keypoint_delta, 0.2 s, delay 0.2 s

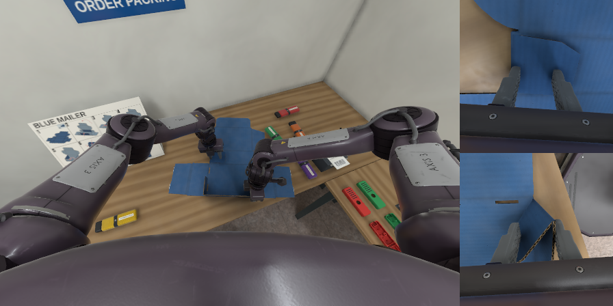R 97 695 237, -1 100 0, 3 0 -100, 40. L -74 738 449, 14 99 -1, 99 -14 -3, 39. Base. Head 0 57. Camera 757, 0 84 54, 100 0 0

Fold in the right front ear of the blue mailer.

R557499514487501492514501506 L500507500505499499496501499 B500500500
